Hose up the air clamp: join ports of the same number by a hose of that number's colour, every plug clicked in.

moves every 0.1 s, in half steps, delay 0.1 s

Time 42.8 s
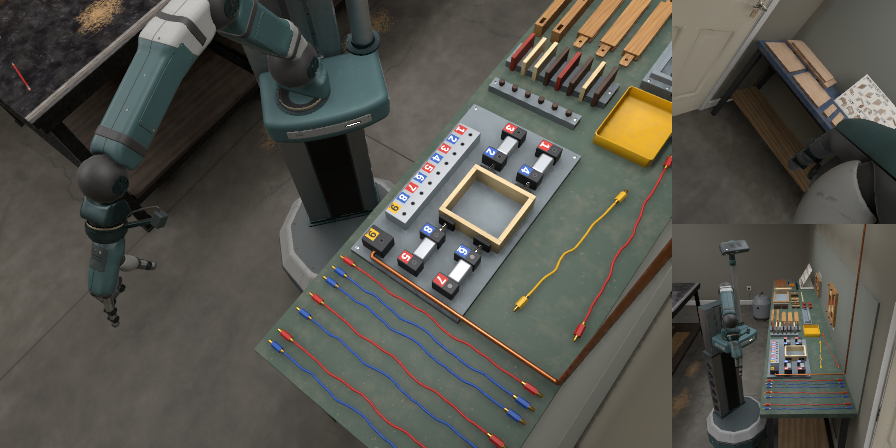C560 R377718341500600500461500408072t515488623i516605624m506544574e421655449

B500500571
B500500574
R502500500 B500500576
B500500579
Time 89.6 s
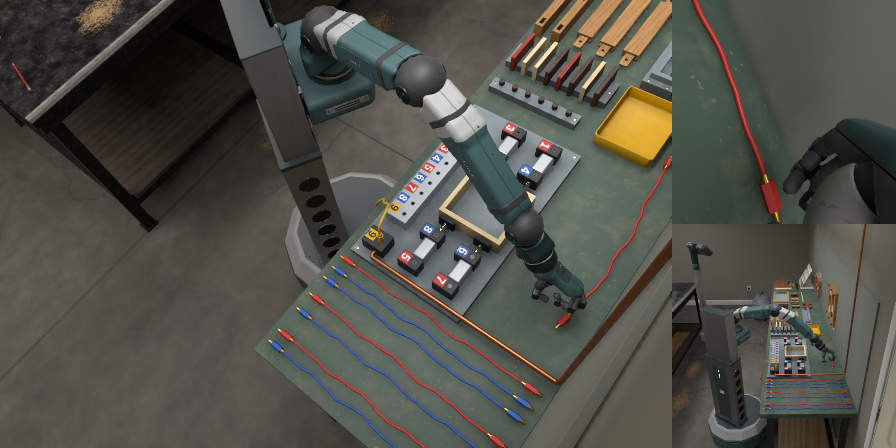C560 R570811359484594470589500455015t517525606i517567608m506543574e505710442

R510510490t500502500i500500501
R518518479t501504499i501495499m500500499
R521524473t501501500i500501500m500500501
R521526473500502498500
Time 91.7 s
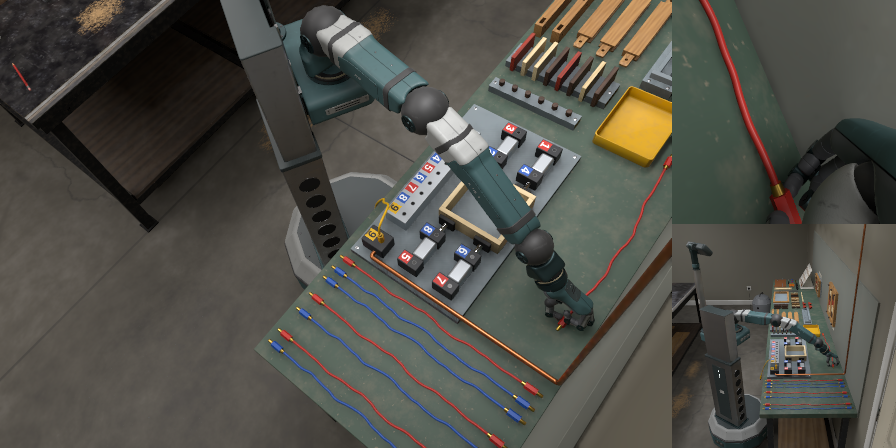C560 R575820352485594470589500454006t517532606i518561607m507543573e507730440

Rt500504499i500495499m500500497
Rm500500497
Rt500505499i501495499m500500497
Rm500500497
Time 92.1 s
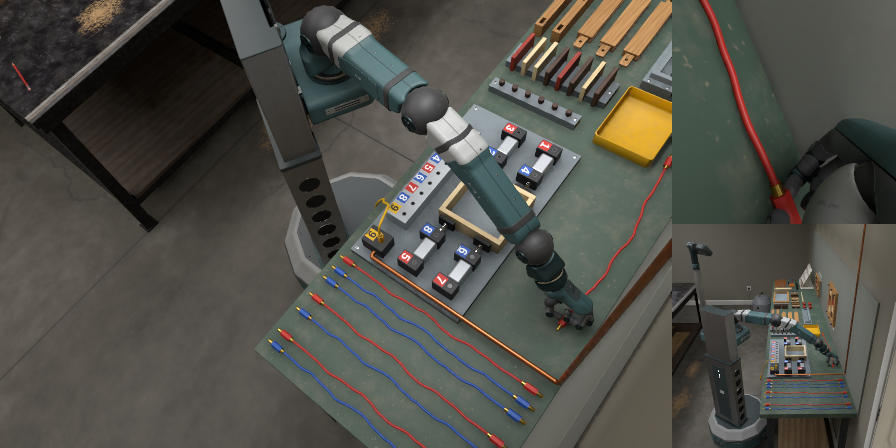C560 R575820352485594470589500454004t518533606i518560607m507543569e507730440

Ri501494498m500500497
Rt501511495i502489495m500500497
Rt503520489i504481489m500501498
Rt503525484i505477484m500501498
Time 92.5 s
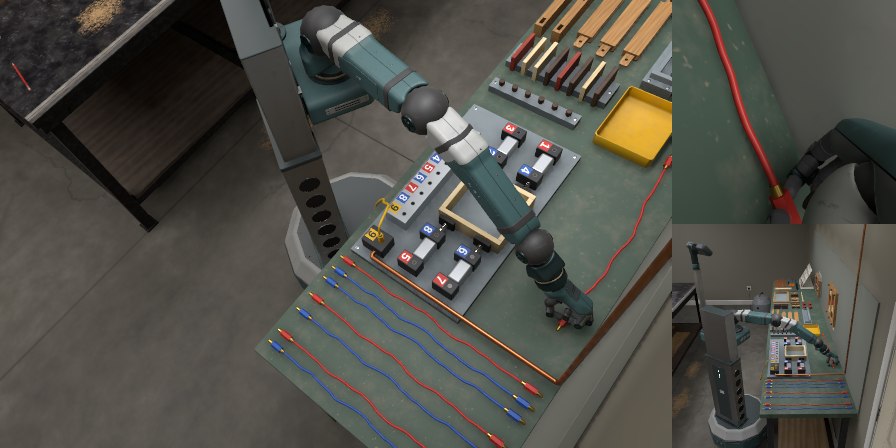C560 R575820352485594470589500454003t517533606i519558606m507544565e507730440

Rt504525484i505479485m500501498
Rt504525484i505478485
hold
hold
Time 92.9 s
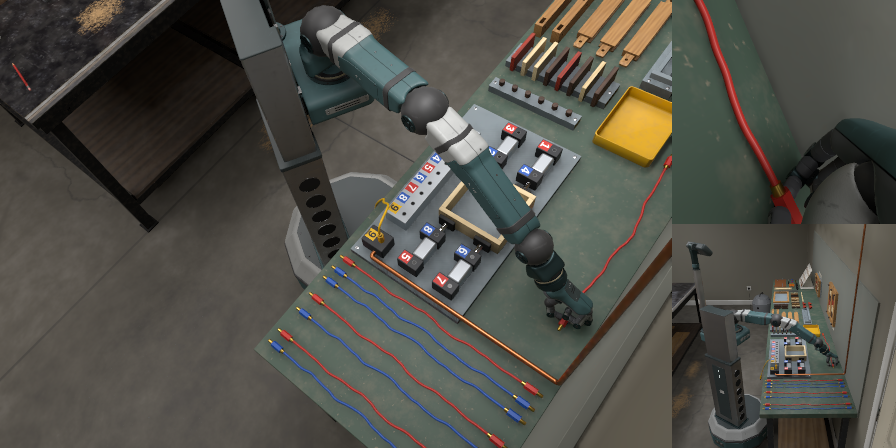C560 R575820352485594470589500454001t518535605i519558606m507545564e507730440

Rm500501499
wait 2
R499480506
R500454510502502498500
R502426514503506494500
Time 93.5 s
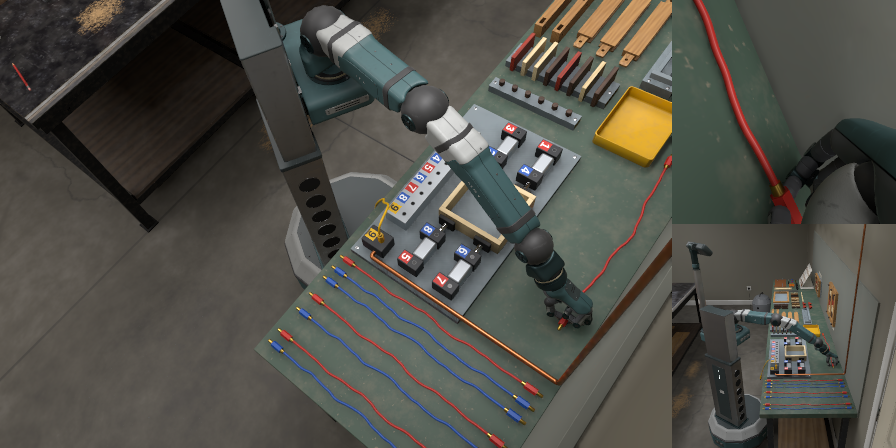C560 R575817353485594470589500454002t518535606i518558607m507546563e507724440

R502414521505506495500t502520487i504480487m500500499
R506406523503506492500t502517490i504483489
R508404526504506491500
R511400528502506490500i503483490
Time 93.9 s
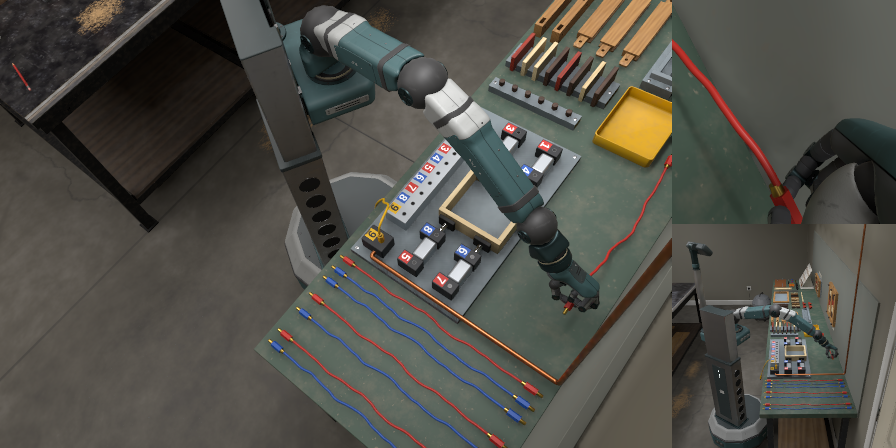C560 R576798358489596473586496450002t518535606i518558607m507546562e505704444

R513396531502506490500
R513396531502506488500t502517490
R513398531502506488500
R513398531502506488500t501513492i502486492
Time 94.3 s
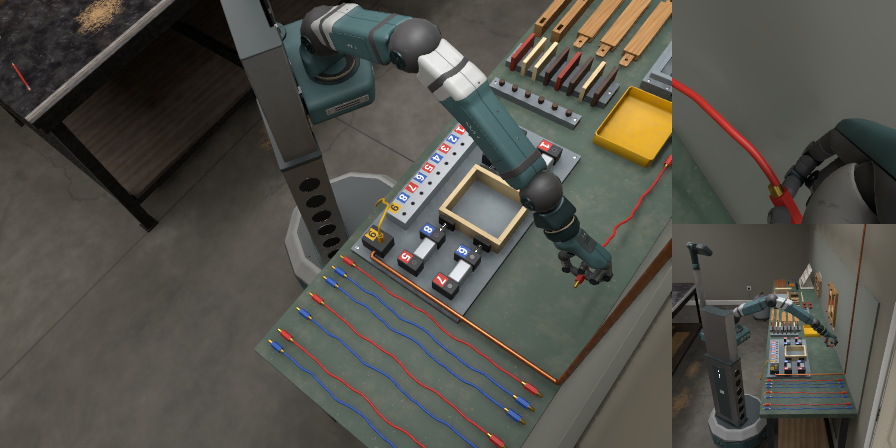C560 R579779364495596474584490446002t518535606i519558607m507546562e503691450

R513396533504506489500t501511494i501489494
R509396532506506491500
R504398533506506491500
R502398533508508491500m500500501
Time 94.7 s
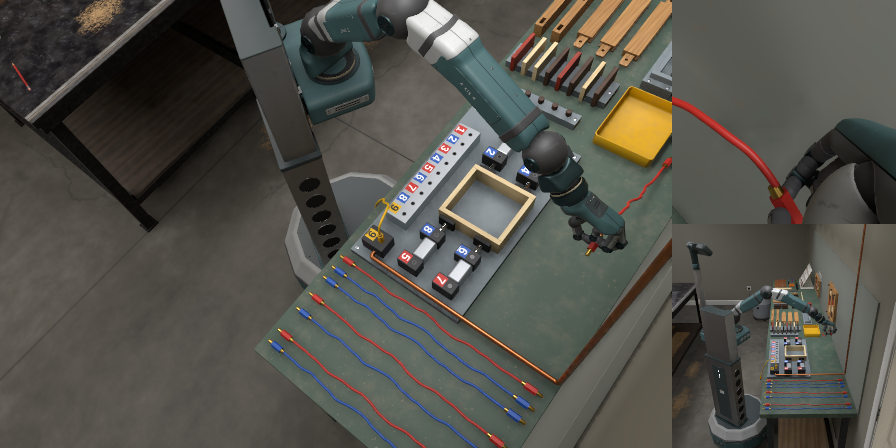C560 R582753371503597477579484442003t517534606i518558607m507546562e498675459

R498398534509508494500
R496396534511508496500
R492398533513508496500
R488400534513510496500
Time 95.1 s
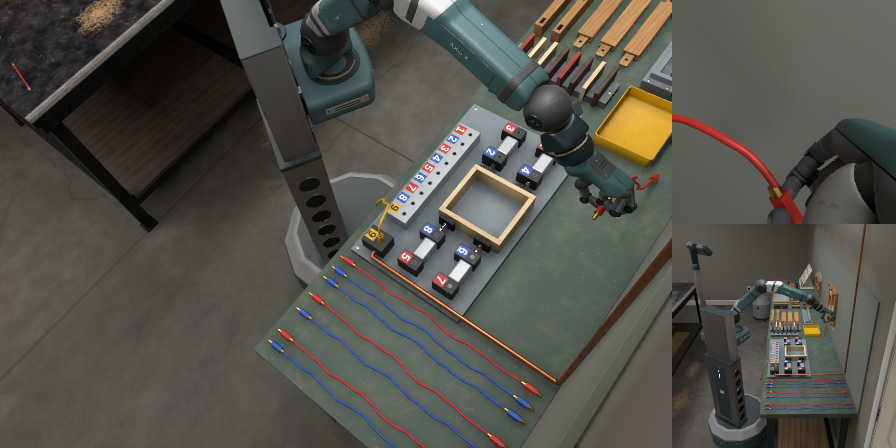C560 R581730379507598483575484436003t517534606i518558607m507546563e492666467

R484400536514510498500
R482400535516510501500t502513493i502488493
R484400536516510501500t503516491i503486491
R484400536516510501500t503518489i504484489
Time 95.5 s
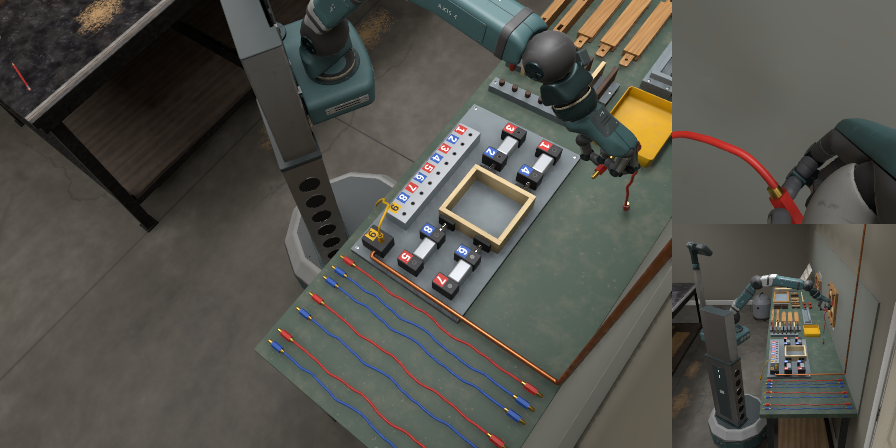C560 R578711386507599492570489430003t517534606i518558607m507546563e489662471

R482402535514510500500t503520488i504482488
R482406533514510500500t504523485i505480486
R485416530514510500500t504525484i505478484
R490436523510508502500
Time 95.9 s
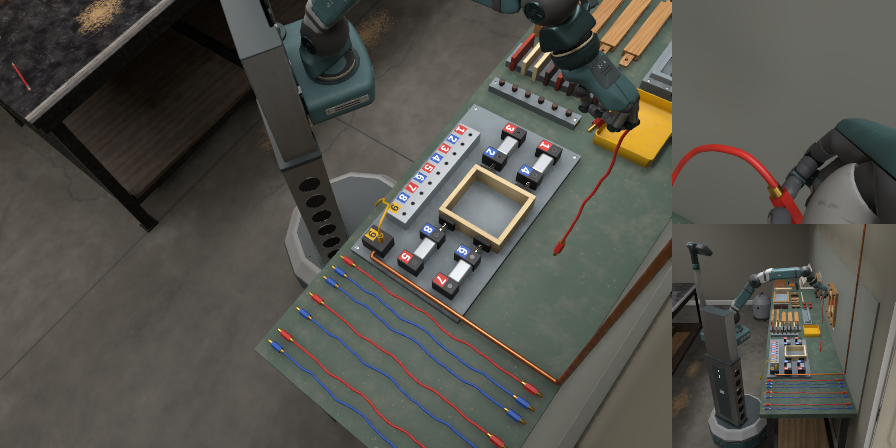C560 R573689394507600503564498424002t518535606i519558607m507546563e487660473

R493456517508504501500
R496478509
hold
hold
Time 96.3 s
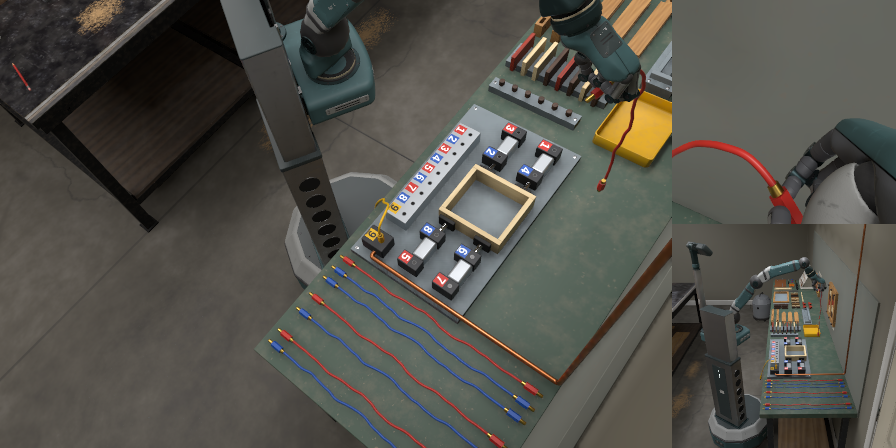C560 R572679398506599508561502421002t518535606i519558607m507546563e489661472

hold
hold
hold
hold
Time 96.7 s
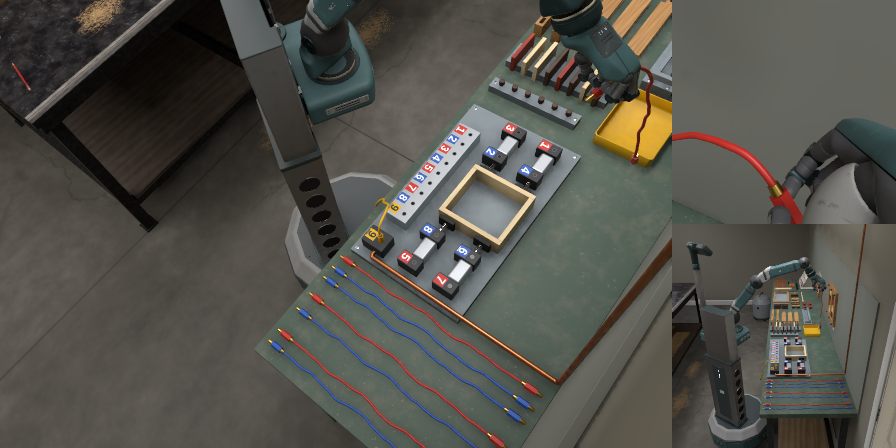C560 R572679398506599508561503421002t518535606i519558607m507546563e489661472

hold
B496500499
B486500498
B474500496
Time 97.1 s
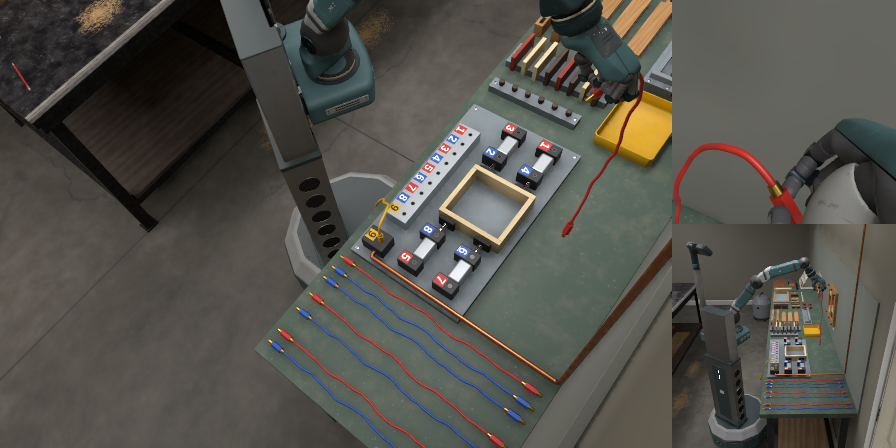C560 R571679398506600508561503421002t518535606i519558607m507546563e487661471

R492496499 B464500493
B455500491
Rt503521486i505479485 B447501490
Rt503518490i504482489m500500498 B441501489
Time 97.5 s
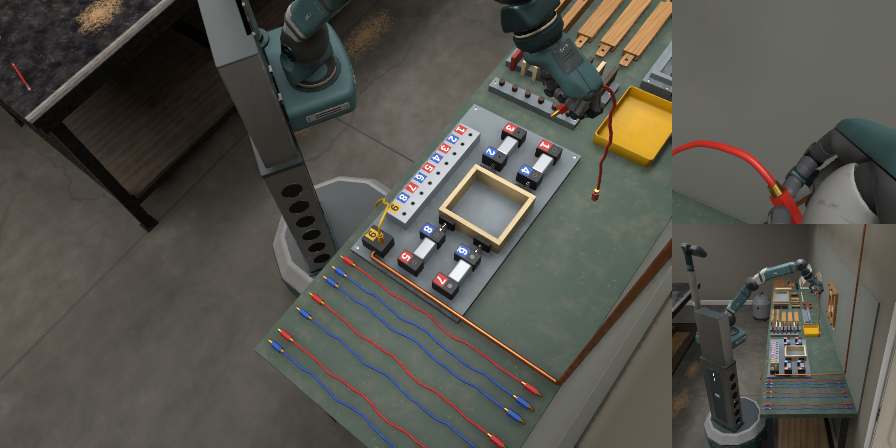C560 R555679391506599508560503420002t518535606i519558607m507546563e474661466

Rt502514492i503486491 B437501490
Rt501510495i502489494 B435501490
B435501490
B438500490
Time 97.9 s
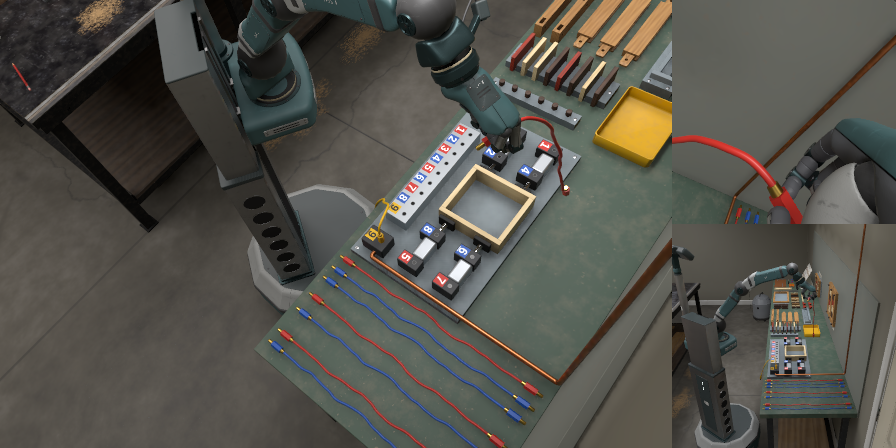C560 R521679377507599508557502418002t518534606i518558607m507546561e439661455

Rt501511494m500500501 B442500491
B448500490
B456500491
B466500493
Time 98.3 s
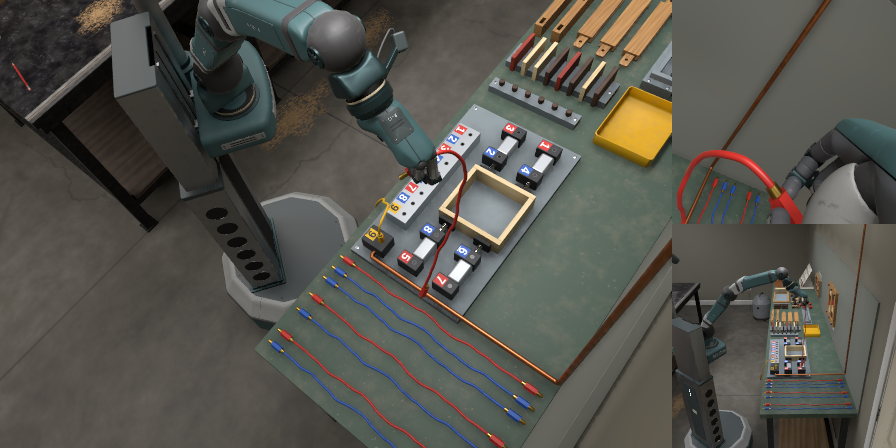C560 R497679369507599507555502416003t518534606i518558607m507545561e421661449

B476500495
B487500498
hold
hold
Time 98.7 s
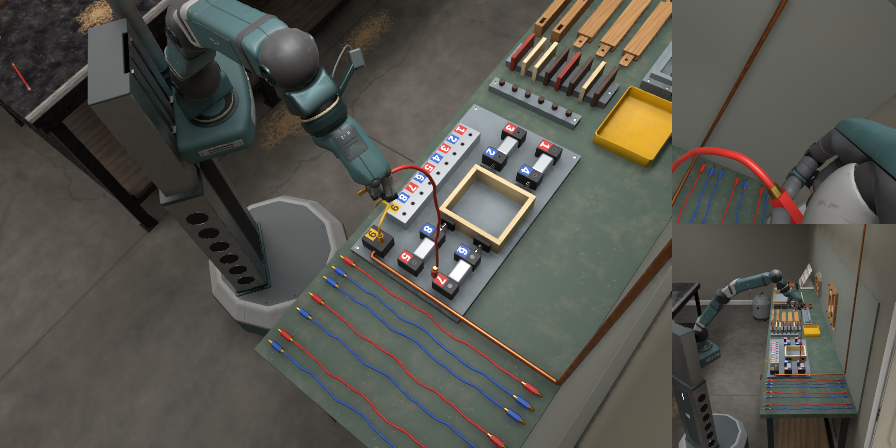C560 R483679364507599507554502416003t517534606i518558607m507546562e409661446

hold
hold
hold
hold
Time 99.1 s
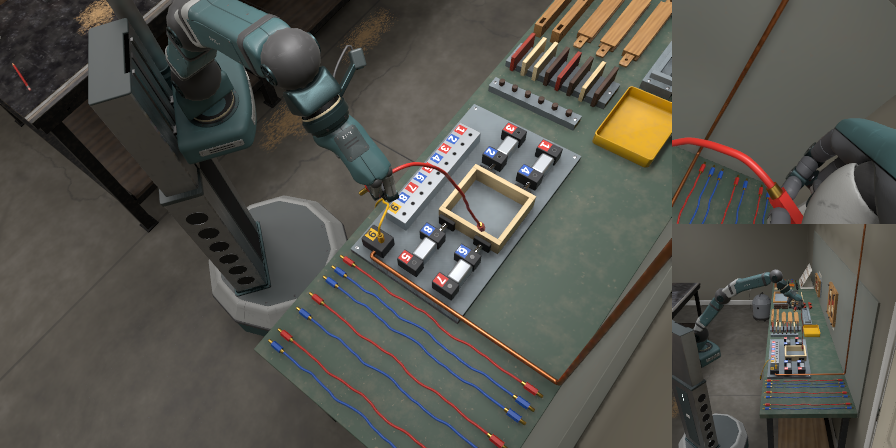C560 R484679364507599507554502416003t517534606i518558607m507546562e409661446

hold
hold
hold
hold
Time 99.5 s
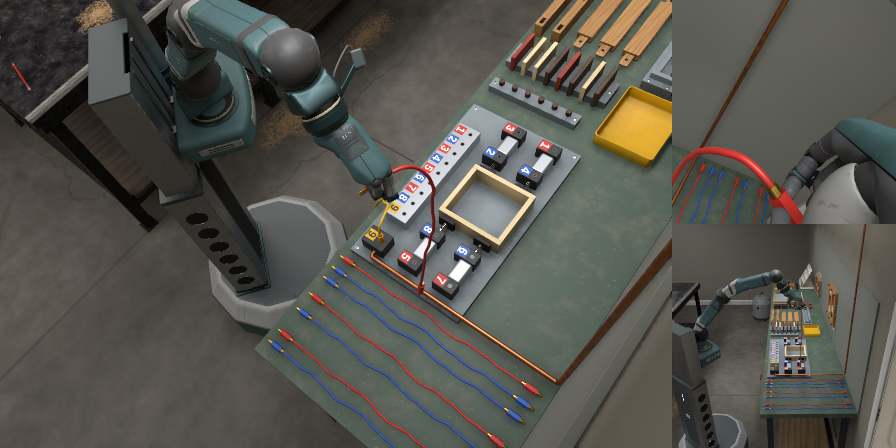C560 R484679364507599507554502416003t517534606i518558607m507546562e409661446

hold
R498502487501506496500
R495506473502514490500
R491510460502522486500
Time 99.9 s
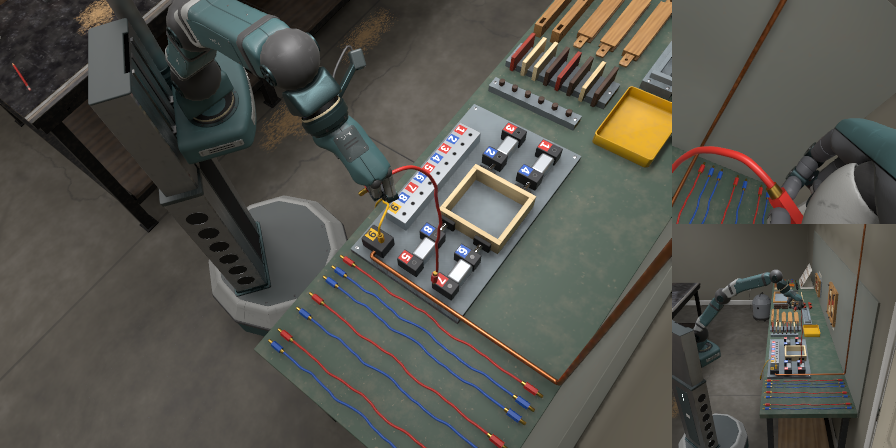C560 R484679363508599507552502415003t517534606i518558607m507546562e409661445

R488512451503526482500
R487512445503530480500
R488512443503530480500
R486514441503530480500
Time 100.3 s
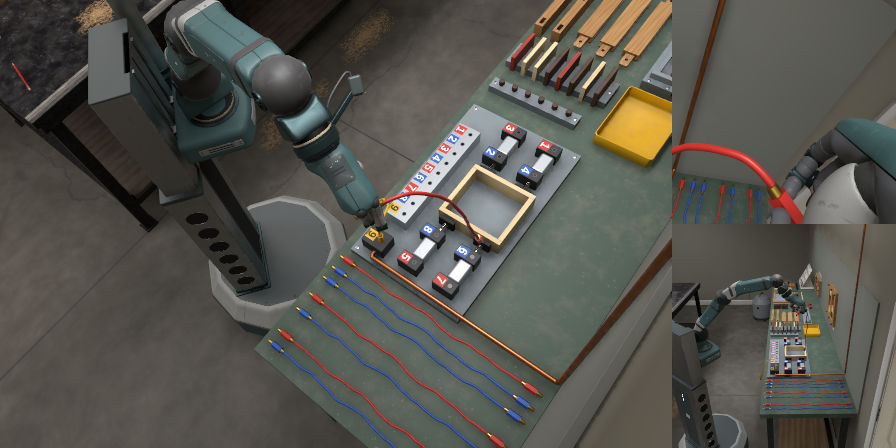C560 R482682352523597507532499405003t517534606i518558607m507546562e408663441

R486516443503530480500
R486514443502528478500
R488514441502528478500
R486514441502528478500
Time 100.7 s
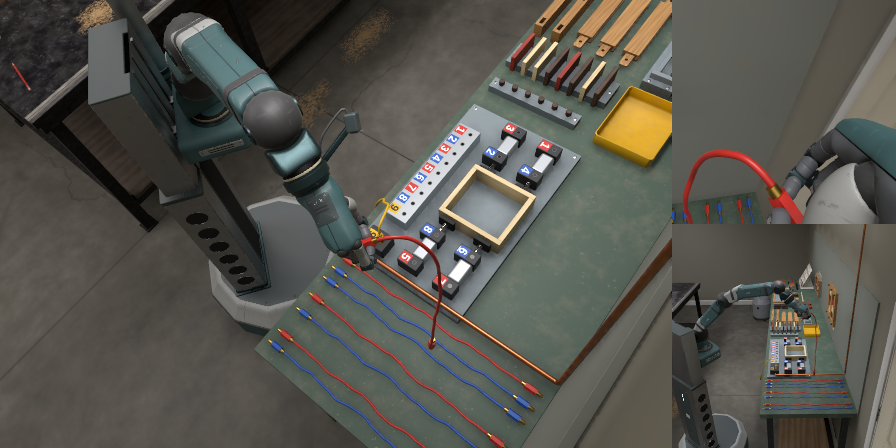C560 R481685340537593503513498401003t517534606i518558607m507546562e407665438

R486516441502528476500t502513493i502488493m500500501
R486516441502528476500
R486514441502526476500
R486516439502526476500t502516491i503486491
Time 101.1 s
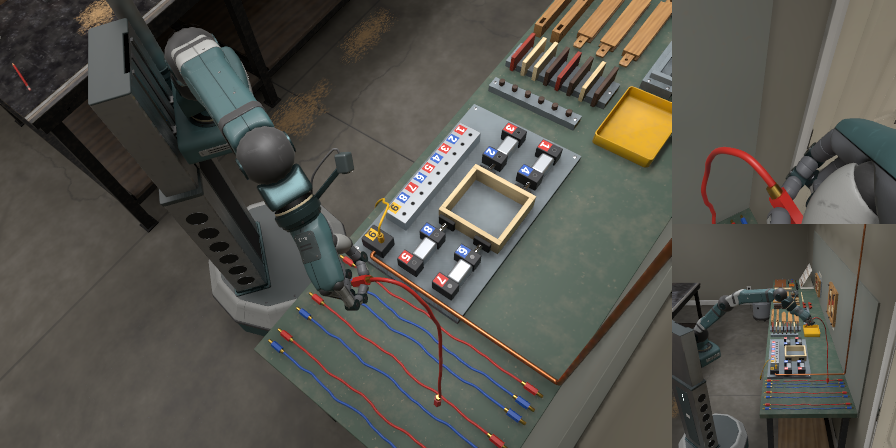C560 R478688326555584495489501401003t518534606i518558607m507546562e407671431

R484518438503526474500t502513493i502488493
R484522442503526474500t502515491i503486491
R477530447503524474500t503518489i503484489
R464548465502522478500i503484490
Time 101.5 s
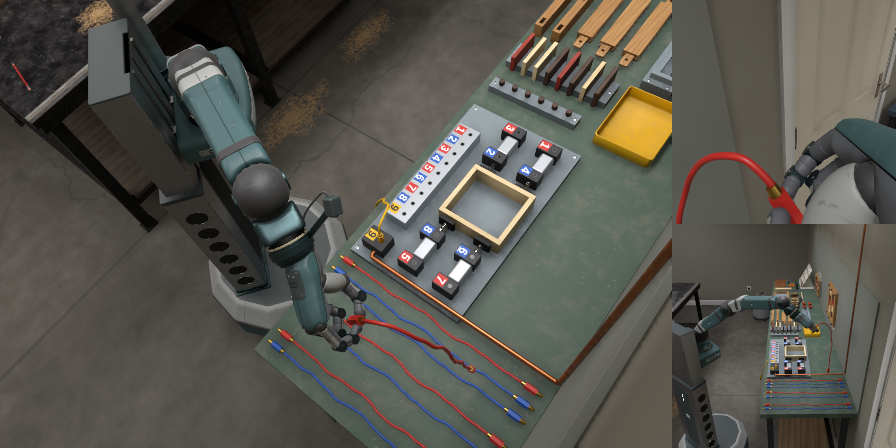C560 R475693312567572484470507405002t518534606i519558607m507546563e407676425

R451568487501520482500t502513493i502487493m500500499
R445574515502514490500i502488494
R445576537502506498500
R445576547501502504500t502515492i501486492
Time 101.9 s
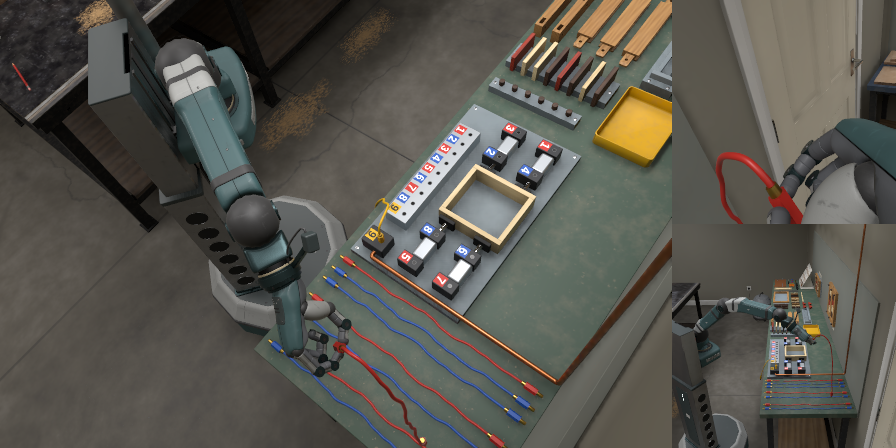C560 R466707311572565476459512409002t518534606i519558607m507546562e400666433

R447576549503500507500t503518490i504484490m500500501
R449578550503500507500t503520488i504481488
R449576550503500507500t503522485i504480485
R448576552503502507500t503524483i505478483
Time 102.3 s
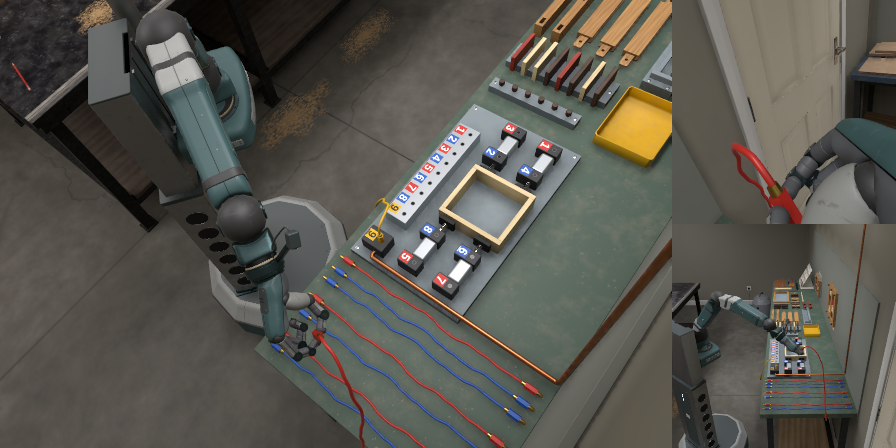C560 R455722321570567476458511410002t518535606i518558607m507546562e396661439

R448576552503502505500t503524484
R451574550503502507500t503522487i505480486
R451574550503500507500t502521487
R449576550503502507500t502518490i504483489m500500499
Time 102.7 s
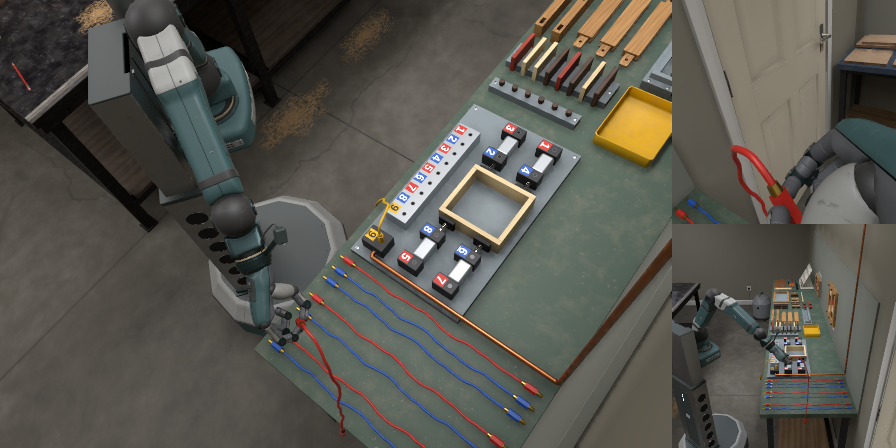C560 R444739332567571476457511411002t519535606i519558607m507546563e392657443

R451576548503502505500t501514493i503486492m500500498
R453574547503502505500t501510495i502489494
R453576547503502505500m500500499
R454576545503502505500
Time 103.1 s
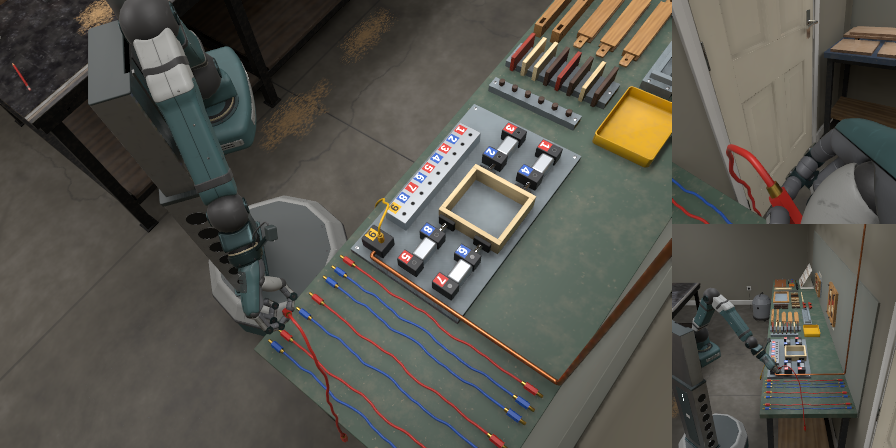C560 R433755343564574477455511411002t518534606i518558607m507546561e390656444

R456576543503502505500t501512494m500500501
R458578541503502505500
R459578539503502505500
R460580540503502505500
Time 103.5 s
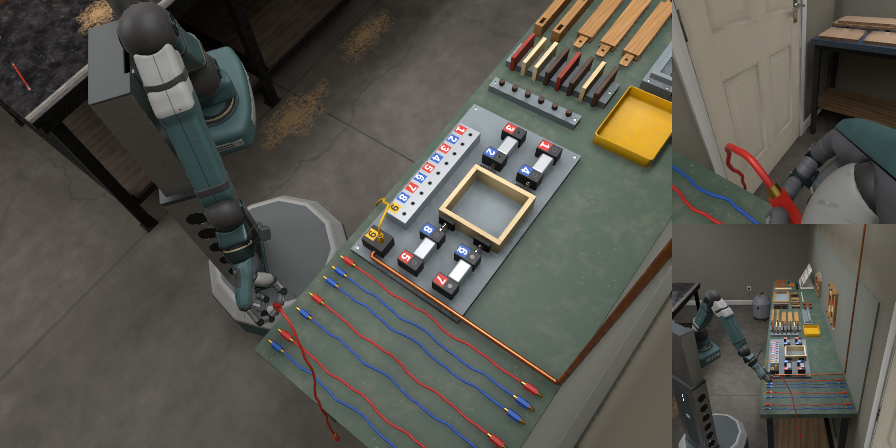C560 R422775354560577477453511413003t518534606i518557607m507546562e390660437

R461580538501504504500
R461578538501504504500
R461578538501504504500
R463580536501504504500
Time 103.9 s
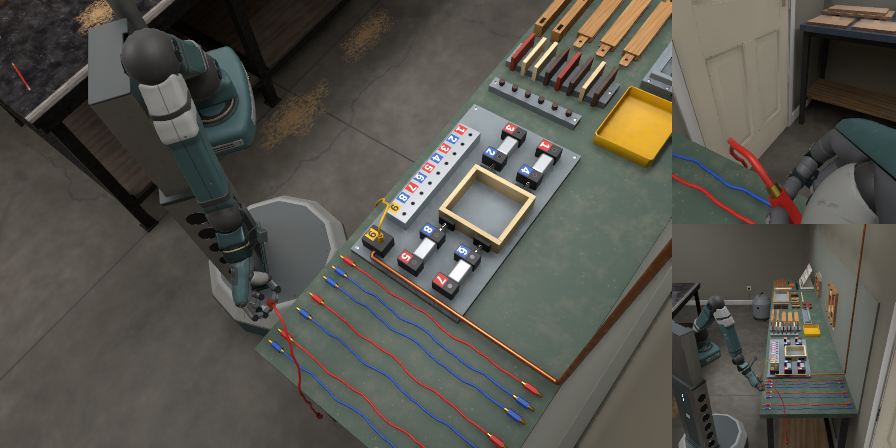C560 R415790361558578477451511414003t518534606i518557607m507546562e390665430

R463580536503504505500
R463580536504504503500
R463578538502506502500
R463576534502504502500
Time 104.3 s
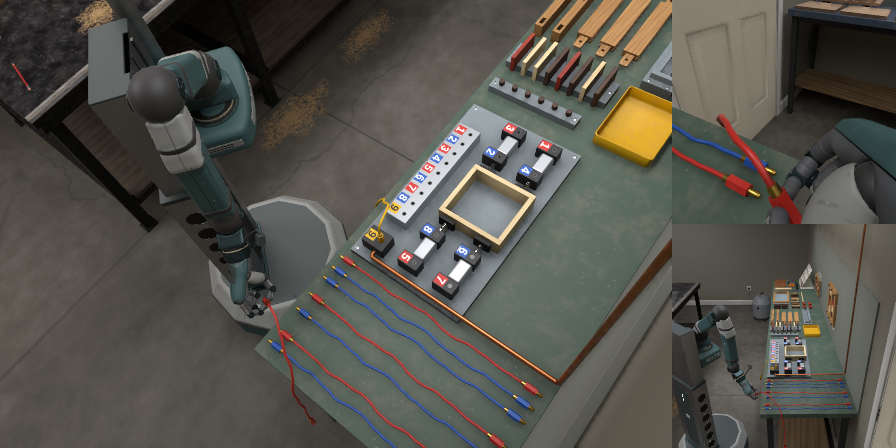C560 R406810370555580477447511416003t518534606i518557607m507546562e388681415

R468572529501504504500
R478566521
R488558512
R495548503
